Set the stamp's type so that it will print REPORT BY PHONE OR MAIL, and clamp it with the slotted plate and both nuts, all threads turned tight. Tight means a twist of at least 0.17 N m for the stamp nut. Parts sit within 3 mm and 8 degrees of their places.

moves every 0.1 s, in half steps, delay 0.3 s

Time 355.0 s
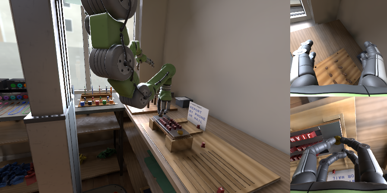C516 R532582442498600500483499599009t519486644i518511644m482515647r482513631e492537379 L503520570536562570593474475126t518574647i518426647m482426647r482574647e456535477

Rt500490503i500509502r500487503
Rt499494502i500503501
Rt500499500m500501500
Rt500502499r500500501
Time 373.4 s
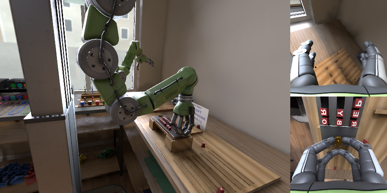C516 R548582390503600493590500543016t520484645i518516645m482503646r482494645e483543357 L503520570536562570593474475126t518574647i518426647m482426647r482574647e456535477

R496498496500518500500t499529483
R498500496
hold
hold
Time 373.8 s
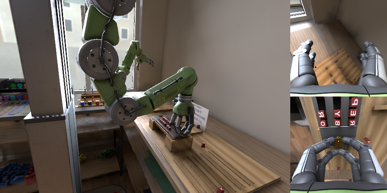C516 R548582390502600494594500533015t519485645i518516645m482503646r482494645e482543357 L503520570536562570593474475126t518574647i518426647m482426647r482574647e456535477

Ri500460473r500541467
R500500497500500500500
hold
hold
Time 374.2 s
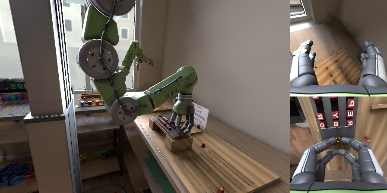C516 R548582390503600494595499530009t519488643i518513644m482503646r482494645e483543357 L503520570536562570593474475126t518574647i518426647m482426647r482574647e456535477

hold
R499498499500500500500
hold
Rm500459464r500540467
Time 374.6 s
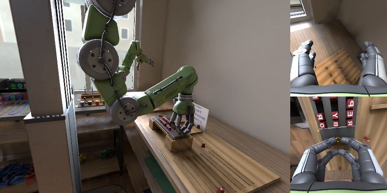C516 R548581391502600495595499530008t519488643i518512644m482503646r482494645e483543357 L503520570536562570593474475126t518574647i518426647m482426647r482574647e456535477

hold
Rm500460464r500539467
Rt500522488i500465478m500466471r500534473
Rt500509496i500482491m500488489r500513490
Rt500495502i500503500m500514500r500488500
Rt500490503i500510502m500523502r500479503
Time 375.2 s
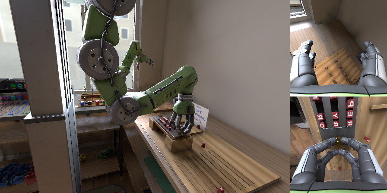C516 R548581391502600495595499530008t519488643i518512644m482503645r482494645e483543357 L503520570536562570593474475126t518574647i518426647m482426647r482574647e456535477

Rt500488504i500512503
Rt499490502i500509502m500513502r500488502
Rt500497501i500503501m500504501r500497501
Rt500501500m500500501
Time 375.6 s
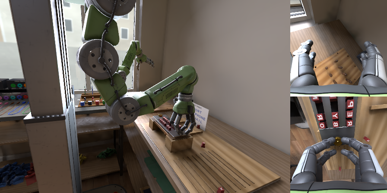C516 R548581391502600495595499530014t519485645i518514644m482513644r482486644e483543357 L503520570536562570593474475126t518574647i518426647m482426647r482574647e456535477

Rm500498500r500501500
Rr500502500
hold
Rm500499500
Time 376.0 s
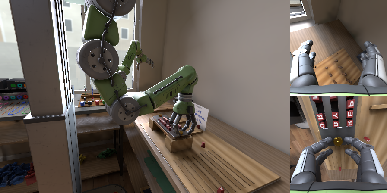C516 R548581391502600495595499530029t519477647i518522647m482525647r482475647e483543357 L503520570536562570593474475126t518574647i518426647m482426647r482574647e456535477

hold
R498496496t500494500i500506500m500505500r500495500
R498486490497500500500t500492500i500509500m500508500r500492500
R498464490m500507500r500493500
R497436494
R499418499m500501500
R499412499
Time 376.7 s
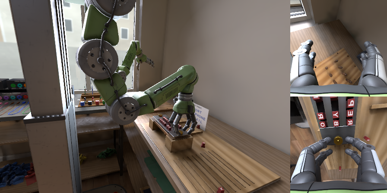C516 R548580390502600494595500530038t519473647i518527647m482527647r482473647e483542357 L503520570536562570593474475126t518574647i518426647m482426647r482574647e456535477

R500424497
R500446497
R501472499
R501488499
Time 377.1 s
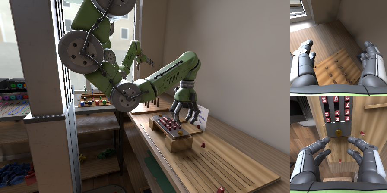C516 R548565389502600493595500530046t519470647i518531647m482531647r482469647e484529358 L503520570536562570593474475126t518574647i518426647m482426647r482574647e456535477

hold
hold
hold
hold
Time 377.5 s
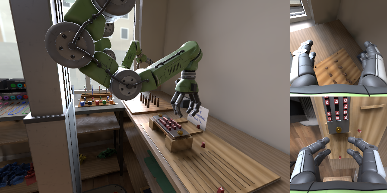C516 R548558389502600493595500530046t519470647i518531647m482531647r482469647e484522358 L503520570536562570593474475126t518574647i518426647m482426647r482574647e456535477

hold
hold
hold
hold
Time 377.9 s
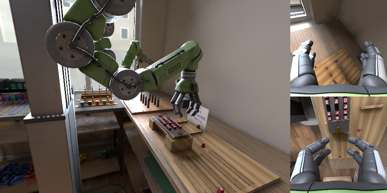C516 R548557389502600493595500530046t519470647i518531647m482531647r482469647e484522358 L503520570536562570593474475126t518574647i518426647m482426647r482574647e456535477

R499500499
hold
hold
